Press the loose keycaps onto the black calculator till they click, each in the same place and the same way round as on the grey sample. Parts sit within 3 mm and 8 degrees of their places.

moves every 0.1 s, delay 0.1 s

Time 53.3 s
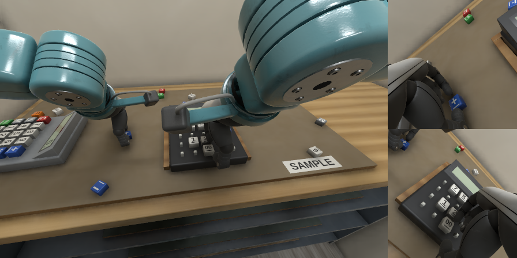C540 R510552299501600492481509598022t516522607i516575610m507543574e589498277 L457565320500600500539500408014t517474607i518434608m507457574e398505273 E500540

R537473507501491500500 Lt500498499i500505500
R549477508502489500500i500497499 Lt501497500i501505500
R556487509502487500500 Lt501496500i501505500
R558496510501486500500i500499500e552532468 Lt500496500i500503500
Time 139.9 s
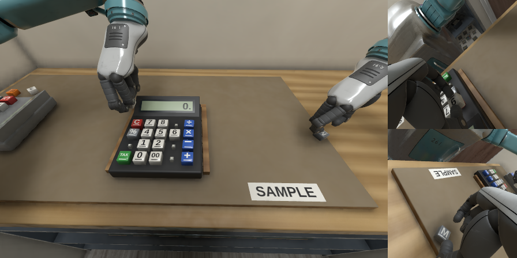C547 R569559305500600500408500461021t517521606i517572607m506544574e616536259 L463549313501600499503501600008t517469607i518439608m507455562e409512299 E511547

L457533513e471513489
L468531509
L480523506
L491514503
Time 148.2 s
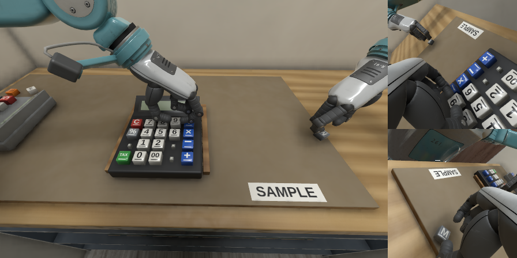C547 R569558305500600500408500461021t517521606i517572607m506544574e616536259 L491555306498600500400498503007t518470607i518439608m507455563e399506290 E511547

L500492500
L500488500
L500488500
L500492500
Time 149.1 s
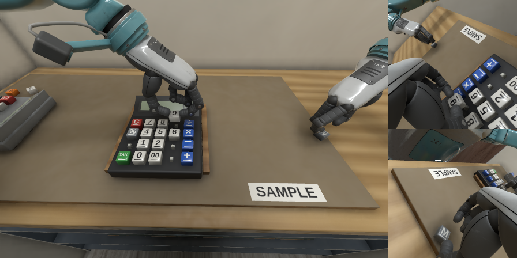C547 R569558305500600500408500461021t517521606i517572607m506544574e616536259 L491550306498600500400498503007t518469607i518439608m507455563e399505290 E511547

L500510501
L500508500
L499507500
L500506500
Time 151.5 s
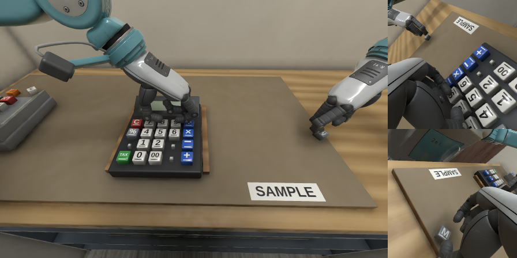C547 R569558305500600500408500461021t517521606i517572607m506544574e616536259 L487555307494600501400494503013t517472606i518434605m507456573e398506289 E511547

Li499500504
R500504500t500504500i500495500 L497503500t499506501i498493504
R499511500500499500500 L497493500i498492504m500500501
R499513500i500495500 L495486502500498502500t500505500i499492503
R500508500t501503500i501495500 L491483504500494501500
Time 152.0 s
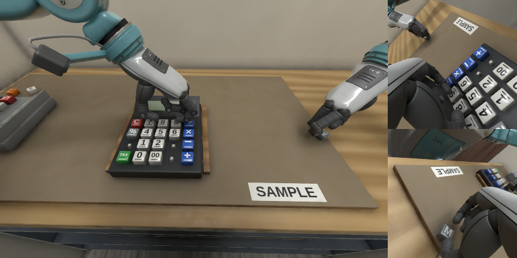C547 R569562305500600500408500461016t517525606i517567607m506544574e616538258 L486552306492600500400492502022t516478607i516426609m507456574e397505288 E511547

R500503500i501495500 L479485508500486500500i500501499
R500501500t501502500i501495500 L465488513500477499500i500503498e473513483
Rt500503500i500495500 L454491518500471499500e466522479
Rt500504500i500495500 L448496521500467499500e465527476
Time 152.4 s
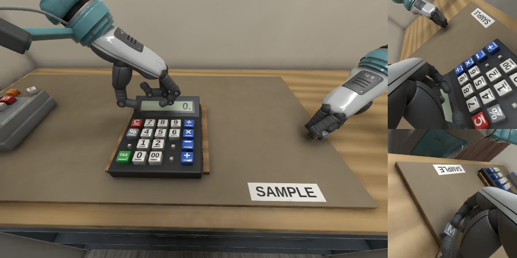C547 R569563305500600500408500461009t518528606i518561608m506544574e617539258 L472547312493600498404493472022t517479606i517428608m507456574e387510281 E511547

Rt500504500i500495500 L446499521501465499500e469526474
Rt500500499i500499499 L445501521501464500500e474526476
Rt500502498i501497497m500500498 L445500521501464500500e479522477
Rt500503498m500500497 L445500522501464500500e483516477
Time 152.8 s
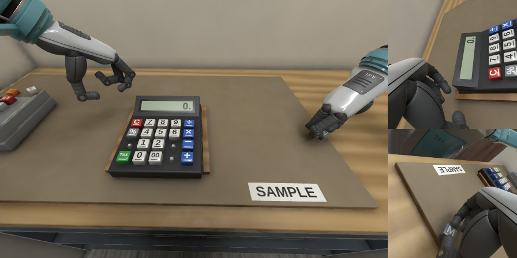C547 R569563305500600500408500461008t517529606i518560608m506544573e617538258 L449547321497600496431495428022t517479606i517428608m507456574e375521270 E511547

R496495500500502500500t500504499i501495498m500500497e501495499 L446499521501464500500e486515482
R490487499500506500500m500500497 L446500521501464500500
R479477497500513500500m500500497 L445500521501463500500
R465468496500520500500m500500497 L445500521501464501500
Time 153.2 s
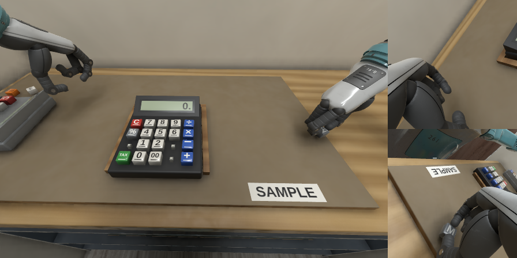C547 R564557304500600500405500470007t518530607i518561608m506544569e617535258 L426547329500600496477496403022t517479606i517428608m507456574e370527263 E511547

R454467495500526500500 L446500521502464501500
R448475494500530500500m500500497 L446500521502464501500
R445486493500533501500e496483502 L446501521501464502500
R444495493500533501500m500500497e493480504 L447502521501464502500
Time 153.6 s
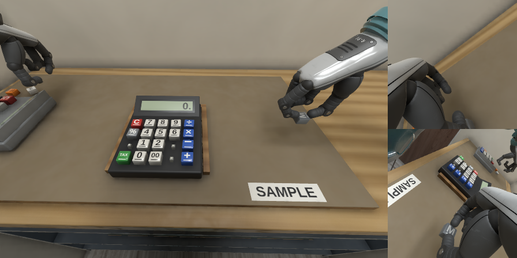C547 R543547302501600500401501512007t518530607i518561608m506544566e615528259 L403547338502600498529498404022t517479606i517428608m507456574e370528262 E511547

R444499493501533501500 L449509520501465502500
R444500493501533501500m500501498 L452521519501467502500
R443501493501533502500 L461527516501474502500
R443501493500533501500 L474525512501482502500
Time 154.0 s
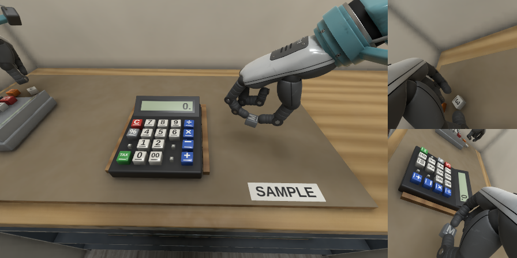C547 R520547299501600500418501557007t518531607i518561608m506545563e606518265 L383554346501600499569499428022t517479606i517428608m507456574e371529265 E511547

R443500492500533501500e450461522 L486517507501490501500
R443500493501533501500e439459518 L494508503
R444500493501533501500e430461513
R444500493501533500500
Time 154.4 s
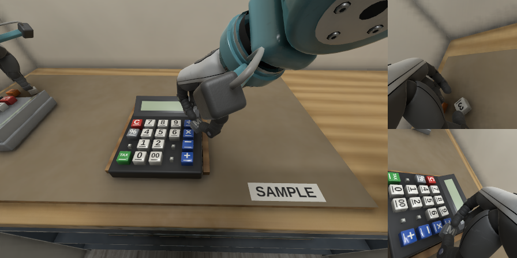C547 R496547296500600499453501588007t518531607i518561608m506545563e581501273 L379559348500600500576500434022t517479606i517428608m507456574e371530265 E511547

R446501493501532500500
R448501493501529501500
R458503493501524501500
R472506496500516500500
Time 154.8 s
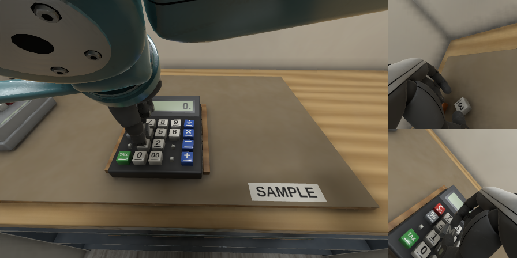C547 R475547293500600500494500600007t518531607i518561608m506545563e550493272 L379558347500600500575500434022t517479606i517428608m507456574e371530265 E511547

R485505498500509500500
hold
hold
hold
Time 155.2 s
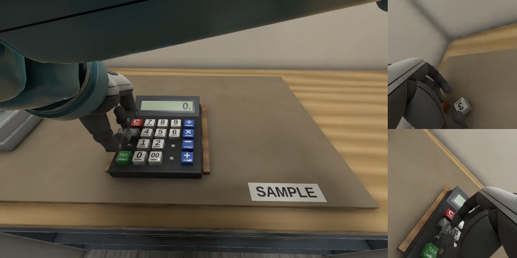C547 R471548292501600500502500600007t518530607i518561608m506545563e543493271 L379558347500600500575500434022t517479606i517428608m507456574e371530265 E511547

R500508500500499501500e500501501
R499515500500498501500e502502502
R499514500e500504503
R500509500500499500500 L500500500
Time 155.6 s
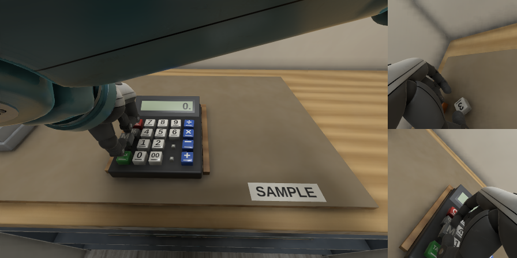C547 R471553292500600500500500600007t518530607i518561608m506545563e544494272 L379558348500600500575500434022t517479606i517428608m507456574e371530265 E511547

R500507500
R500506500
hold
hold
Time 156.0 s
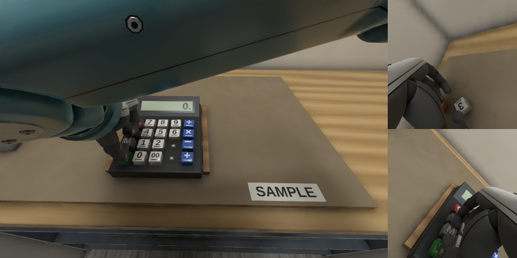C547 R470555292500600500499500600007t518530607i518561608m506545563e544496273 L379558348500600500575500434022t517479606i517428608m507456574e371530265 E511547

R500502500t500502499i501496498
R500503500t500501499i500499499
Rt500499500i500501500
Rt500498500i500501500
Rt500497501i500502501
R500502500t500497501i500503501
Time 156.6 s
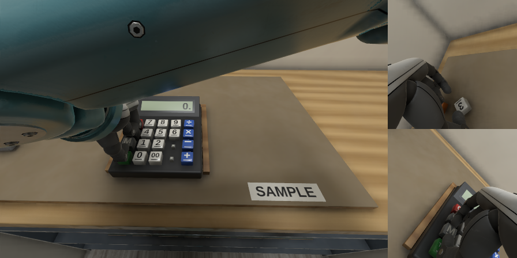C547 R470555293500600501499499600008t518530606i518561607m506545563e544496273 L379558348500600500575500434022t517479606i517428608m507456574e371530265 E511547

R500498499499500499500t499495501i499505501
R500494496497500499500i499506501
R500493491494500500500i499505500m500500501
R500497487493500500500t500501500i500501500m500499505
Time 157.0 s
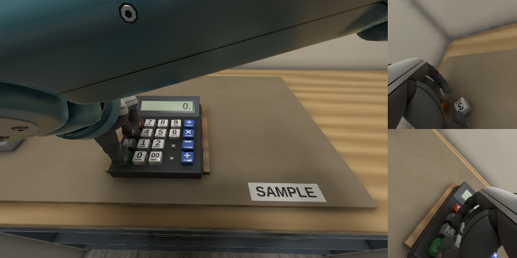C547 R471554291500600498499502600016t517525607i518567608m506545563e544495272 L379558348500600500575500434022t517479606i517428608m507456574e371530265 E511547

R501507491495500500500t500502499m500500506
R500514497m500500506
R500512500m500500506
hold
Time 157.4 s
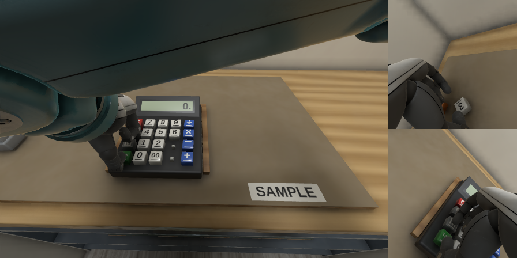C547 R471555289500600493500507600013t517527606i518566606m506544570e544497273 L379558348500600500575500434022t517479606i517428608m507456574e371530265 E511547

Ri499501503
hold
Ri499502504
R500502498t500495500i498508504 L500504500t500495500i501505500
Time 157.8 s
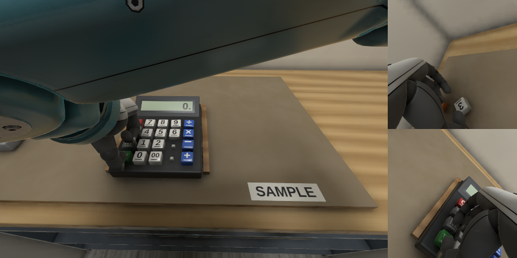C547 R471555289499600493500507600013t517527606i518565605m506544573e544497273 L379559348500600500575500434022t517479606i517428608m507456574e371530266 E511547

R500493498i498510504m500500501 L500511501
R504485499498499499500i498510503e505490494 L499513501i501505500
R511480499499496500500i499505500e515482490 L500508500t500498500i500505500
R524476498500491500500i500498499e530482491 L501503499t500498500i500505500
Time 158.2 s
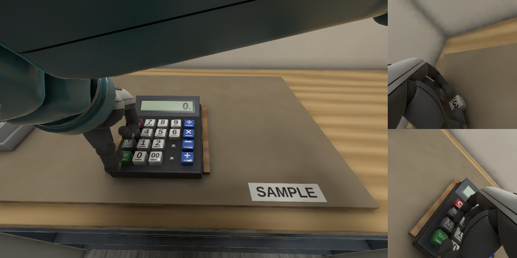C547 R473550288500600492497508600023t517522606i516576609m506544574e547492271 L379562347500600500575500434014t517474606i518434608m507456574e371531265 E511547

R538473498501486500500i501496498e550491497 L500501500t500498500i500505500
R550477498501482500500e565503501 Lt501497500i501505500
R557487497501479500500 Lt501496500i501505500
R560495496501478500500 Lt500497500i500503500
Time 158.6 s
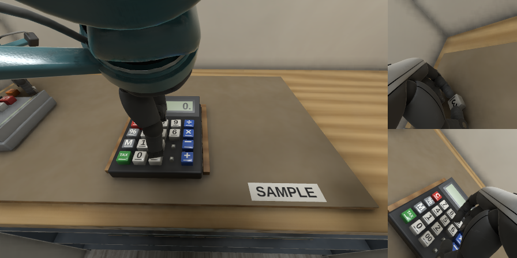C547 R492541287502600494472506596021t517522606i517572607m506544574e572493270 L379563348500600500575500434008t518471607i518440608m507456574e370531265 E511547

R561499497501478500500 Lt500499499i500502499
R560500497501478500500 Lt500497498i501504497m500500497
R560501497501477500500
R560501496501477500500e563538466 L503495499500503500500t500496498i501506497m500500497
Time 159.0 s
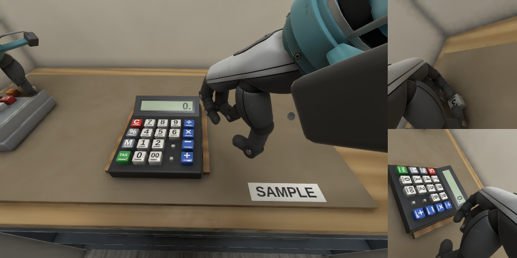C547 R518541285502600497443504582021t517522606i517572607m506544574e603506263 L379563348500600500575500434007t518470607i518439608m507456572e370531265 E511547

R561501496501478501500e556537458 L508487496500508500500m500500497
R561500496500478501500 L516477492500517500500m500500497
R561500496500477500500 L526468487500528500500m500500497
R558500497500478500500 L534468483500536500500
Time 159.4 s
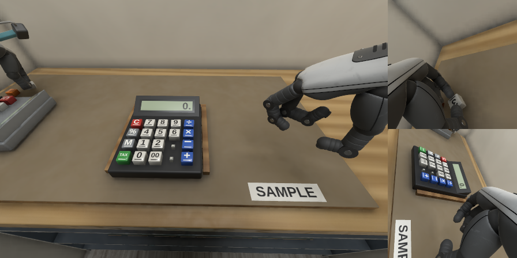C547 R543541283501600499419501559021t517522606i517572607m506544574e623522245 L386554344500600500557500418007t518470607i518439608m507456568e369530262 E511547

R554500497500480501500 L539475481500541500500m500500497
R545501498500483501500 L541486480500544500500
R531501498500488500500 L543495480499545500500m500500497
R517500499500493499500 L543500480499545499500
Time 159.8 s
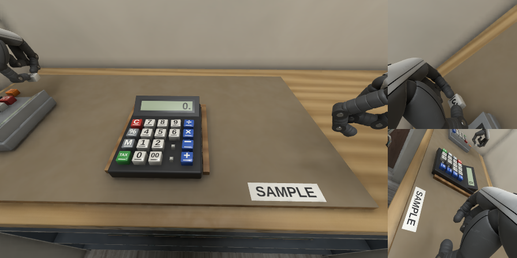C547 R562541282499600501407499538021t517522606i517572607m506544574e629529233 L403546336499600500498500400007t518470607i518439608m507456565e367532257 E511547

L543501480499545499500m500499498
L543500479500544499500
L544500479499544499500
Re501500501 L544500479499545499500e505490511
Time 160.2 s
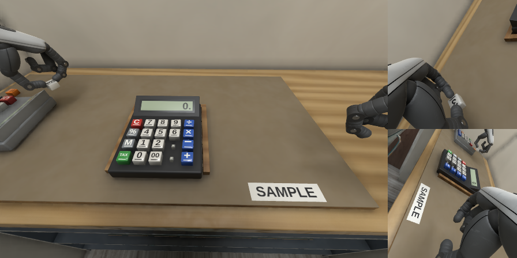C547 R563541282500600501406500535021t517522606i517572607m506544574e629530233 L421546327499600501438500421008t518470607i518439608m507455563e368532258 E511547

Re500497498 L544501480499545499500e508487516
L543500479499545499500e510486520
L544501479499545499500e514485526
L544501479499545500500e518484530
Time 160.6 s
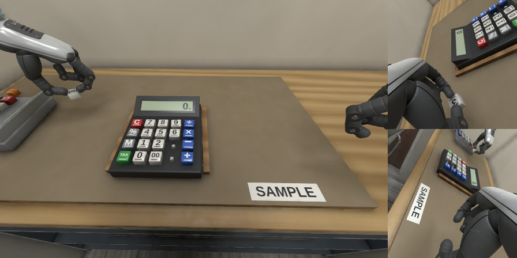C547 R563541282500600501406500535021t517522606i517572607m506544574e629529233 L440547318500600501403500476008t518470607i518439608m507455563e372526267 E511547

L544501479499544500500e524483535
L544501478499544500500e528485537
L544500478499544499500e533484537
L543500478499544499500e539485538
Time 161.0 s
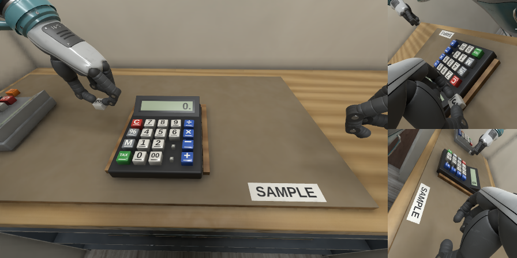C547 R563541282500600501406500535021t517522606i517572607m506544574e629529233 L458547309500600500408500540008t518470607i518439608m507455563e384519282 E511547

L543500478500544500500e545488539
L543501478500544500500e551491537
L543500478500544500500e557489533
L541501478499543500500e560491528
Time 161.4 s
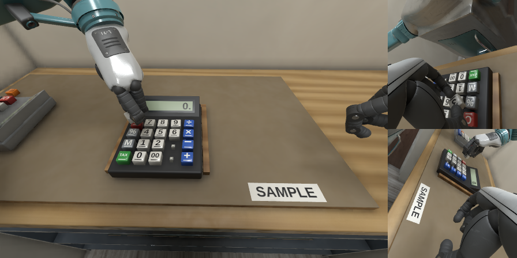C547 R563541282500600500406500535021t517522606i517572607m506544574e629529233 L477547300500600501452499588008t518470607i518439608m507455563e405514297 E511547

L538502479499540500500
L531503484500532500500
L521505489500521499500
L511505494500511499500
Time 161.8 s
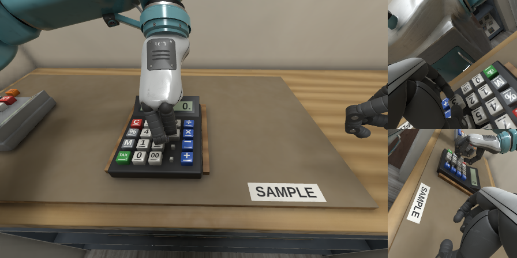C547 R563541282500600500406500535021t517522606i517572607m506544574e629529233 L490548292500600500498500600008t518470607i518439608m507455563e426513304 E511547

L504503498500504500500
L501501499500501500500
hold
hold
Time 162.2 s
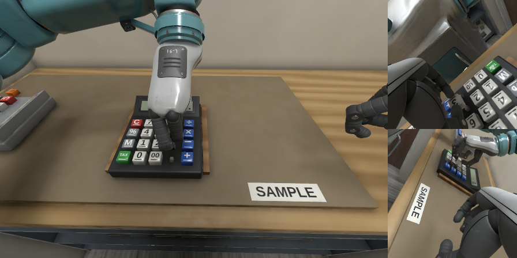C547 R563541282500600501406500535021t517522606i517572607m506544574e629529233 L491549292500600500502500600008t518470607i518439608m507455563e428514305 E511547

hold
hold
L500507500500501500500
L500513500500503500500e500503501
L500513500
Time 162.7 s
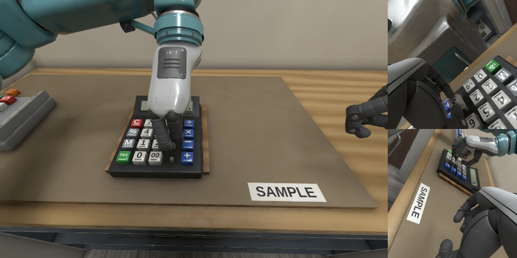C547 R563541282500600500406500535021t517522606i517572607m506544574e629529233 L491551292500600500503500600008t518470607i518439608m507455563e428515305 E511547

L500508500
L500506500
L500506500
hold
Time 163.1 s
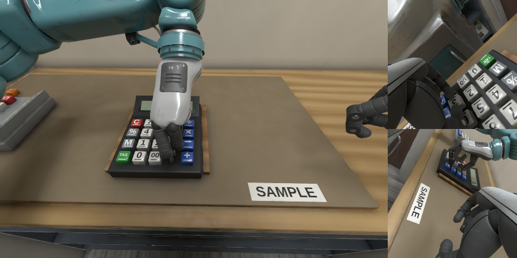C547 R563541282500600500406500535021t517522606i517572607m506544574e629529233 L491554292500600500504500600008t518469607i518439608m507455563e428516306 E511547

hold
hold
L500501500t499498498i501505498
L500502500t499499499i500502499
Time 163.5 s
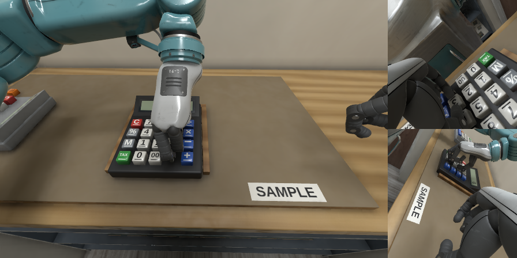C547 R563541282500600500406500535021t517522606i517572607m506544574e629529233 L491555291500600500504500600008t518469607i518439608m507455563e427516306 E511547

Lt500501500i500499500
Lt500502500i500499500
Lt500503501i500498500
Lt500504501i500497500
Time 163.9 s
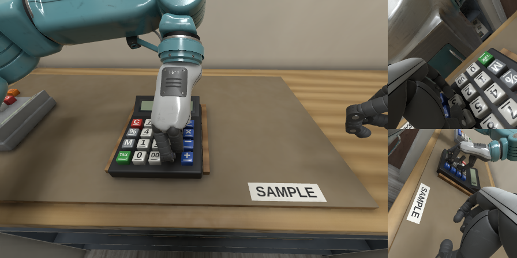C547 R563541282500600500406500535021t517522606i517572607m506544574e629529233 L491555291500600500504500600009t518470606i518438608m507455563e427516306 E511547

L500496502501500500500t500505501i500496500
L500492505503500500500t500505501
L500494509505500500500t500502500m500501503
L500499512507500500500t500499499m500501506
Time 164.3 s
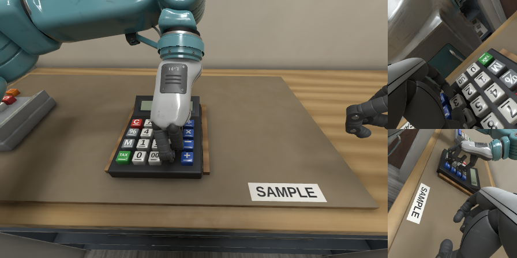C547 R563541282500600500406500535021t517522606i517572607m506544574e629529233 L491553293500600503504497600016t518475607i518434608m507455563e428514305 E511547

L500508509505500500500m500502507
L500514504i499500499m500500506
L500512501501500500500t499499500m500500505
hold
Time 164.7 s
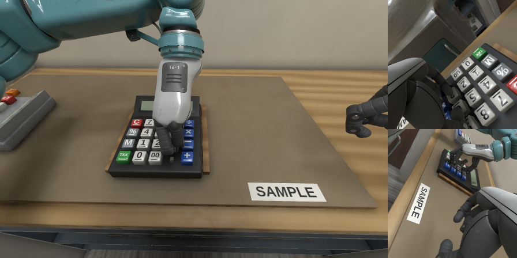C547 R563541282500600501406500535021t517522606i517572607m506544574e629529233 L491555296500600508504492600013t518473606i518435605m507457571e428516306 E511547

Li499498503
Li499498504
Li499497505
L500502502t500506500i498491505e501496499
L500492502t500506501i498489506e501493498
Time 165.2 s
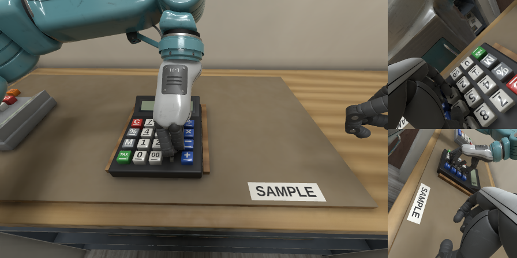C547 R563541282500600501406500535021t517522606i517572607m506544574e629529233 L491555296500600508504492600012t517473606i518435605m507457574e428515306 E511547

L498486502501497500500t500504500i498489504e498492497
L494483503500492500500e490491495
L485484506500483500500i501502498e476492492
L475488511500472500500i501504498e460496488
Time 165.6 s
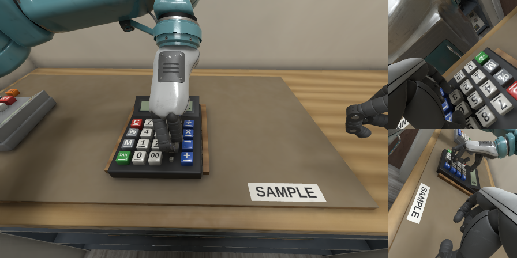C547 R563541282500600501406500535021t517522606i517572607m506544574e629529233 L489550297499600508496492600023t517478606i516423610m507457574e423512303 E511547

L466491515500464500500i501504498e448500483
R500500500 L461496516499459499500i500502499e443505477
L460499517499456499500e444506472
L459500517499455500500
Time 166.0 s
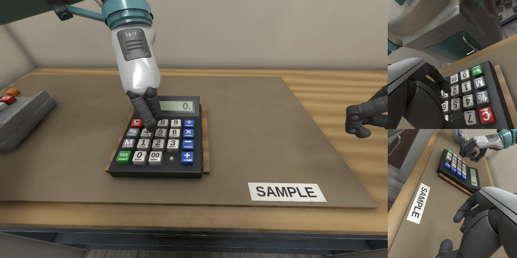C547 R563541282500600500406500535021t517522606i517572607m506544574e629529232 L474547303496600506444493583021t517478606i517428608m507457574e400513294 E511547

L459500517500456500500
L459500517500456499500
L459500517500455499500
L459500517500455499500e467514462
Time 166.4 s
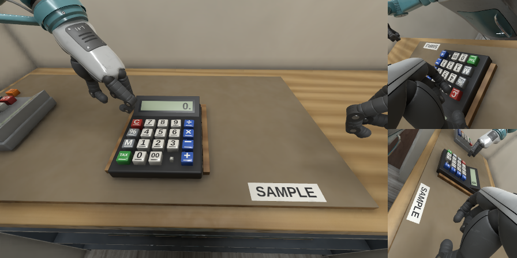C547 R564541282500600501406500535021t517522606i517572607m506544574e629529232 L457547310494600502405494531021t517478606i517428608m507457574e381519279 E511547

L459500516500456499500e473513464
L459500516500456500500
L458500516500456500500
L458500516500456499500
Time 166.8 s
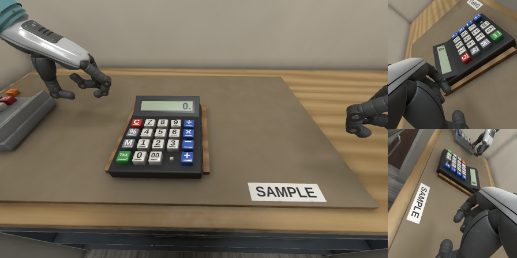C547 R564541282500600501406500535021t517522606i517572607m506544574e629529233 L439547317495600498406495467021t517478606i517428608m507457574e371526265 E511547

L459500515501455499500
L459500515501455500500
L459499515501455501500
L459499515501455501500
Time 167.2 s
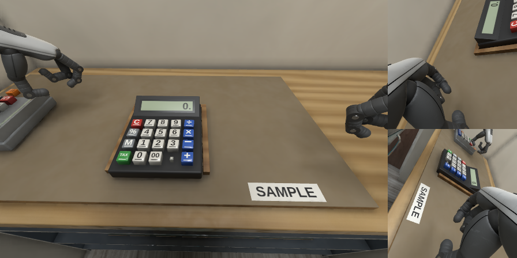C547 R564541282500600500406500535021t517522606i517572607m506544574e629529233 L421547324499600497446496416021t517478606i517428608m507457574e367532257 E511547

L459500515501455500500
L460500515501456500500
L460500515501456501500
L460500515500455501500
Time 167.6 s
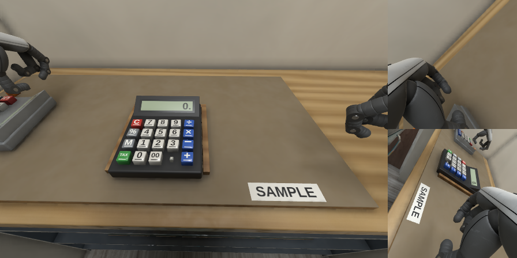C547 R564541282500600501406500535021t517522606i517572607m506544574e629529233 L404547330501600498509497400021t517478606i517428608m507457574e367532256 E511547

L461500515500455501500
L461500516500455502500
L461501516500455502500
Re500500501 L462503516500456502500e511485521
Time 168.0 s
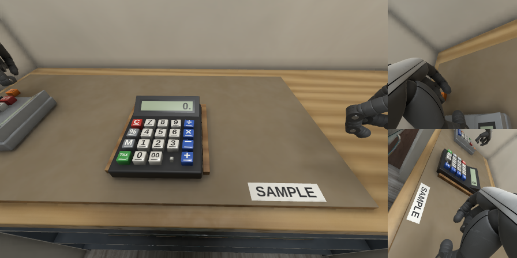C547 R563541282500600501406500535021t517522606i517572607m506544574e629529233 L387546337502600499568498427021t517478606i517428608m507457574e370529263 E511547

L463510515500457502500e512485521
L465519514500460502500e512491521
L472527511500467502500e511497519
L482526508500478502500
